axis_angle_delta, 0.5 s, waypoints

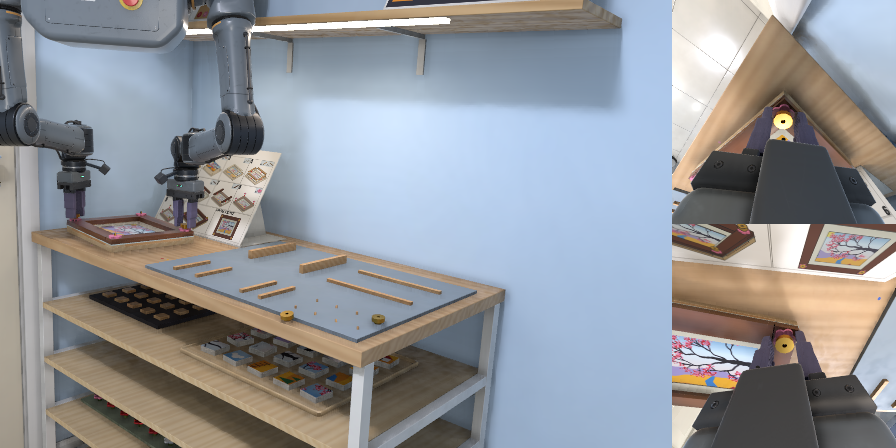R 281 -144 60, 0 0 -100, -54 -84 0, 33. L 380 175 59, 0 -1 -100, 95 -31 0, 33. Base. Camera -1482 -280 402, 97 -16 -18, -15 -99 6

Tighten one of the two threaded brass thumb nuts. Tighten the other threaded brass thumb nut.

right position: 0.0 0.0 0.0; rotation: 0.00 0.02 1.00 14.7
left position: 0.0 0.0 0.0; rotation: 0.01 0.00 1.00 14.8
base: 0.0 0.0 0.0
